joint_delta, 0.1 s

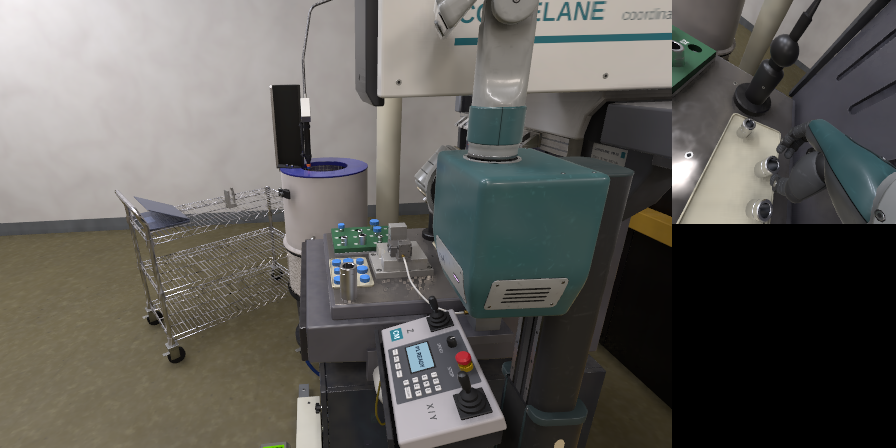R joints -49 13 100 89 38 -69 16, -201 -684 82, 0 0 -100, -22 -98 0, 31, tips 15 24 124, 24 70 125, 6 70 125, -10 40 66, -21 39 60. Torso joints 789. Base. Camera 293 559 610, -2 -93 -36, -100 3 -3

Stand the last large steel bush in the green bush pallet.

R516500485483486523498506t500497500i500503500m501503499r500500500l500500500 B500500500
